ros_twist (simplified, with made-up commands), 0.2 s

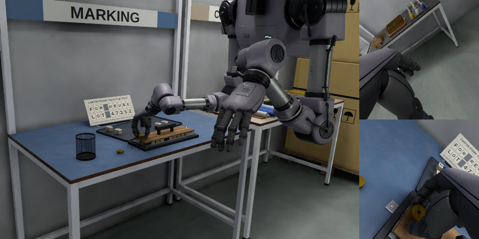R 373 -360 54, -1 0 -100, 49 -87 -1, 33, tips 15 23 124, 23 71 125, 5 71 126, -12 41 59, -27 38 54. L 380 331 260, 0 0 -100, -91 -42 0, 96, tips 15 12 123, 26 -105 124, 5 -106 125, -16 -106 122, -40 -102 103. Base. Camera 813 951 501, -41 -87 -26, -91 41 5

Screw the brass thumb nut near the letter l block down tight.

right_twist: {linear: {x: -0.001, y: 0.000, z: -0.003}, angular: {x: 0.01, y: -0.01, z: 2.02}}
right_gripper: {position: 0.033}
right_thumb: {thumb_x: 0.000, thumb_y: 0.000, thumb_z: 0.000}
right_index: {index_x: 0.000, index_y: 0.000, index_z: 0.000}
right_middle: {middle_x: 0.000, middle_y: -0.006, middle_z: 0.000}
right_ring: {ring_x: 0.001, ring_y: -0.005, ring_z: 0.022}
right_little: {little_x: -0.003, little_y: -0.001, little_z: 0.014}
left_twist: {linear: {x: 0.000, y: 0.000, z: 0.000}, angular: {x: 0.00, y: 0.00, z: 0.00}}
left_gripper: {position: 0.096}
left_thumb: {thumb_x: 0.000, thumb_y: 0.000, thumb_z: 0.000}
left_index: {index_x: 0.000, index_y: 0.000, index_z: 0.000}
left_middle: {middle_x: 0.000, middle_y: 0.000, middle_z: 0.000}
left_ring: {ring_x: 0.000, ring_y: 0.000, ring_z: 0.000}
left_little: {little_x: 0.000, little_y: 0.000, little_z: 0.000}
cmd_vel: {linear: {x: 0.000, y: 0.000}, angular: {z: 0.00}}
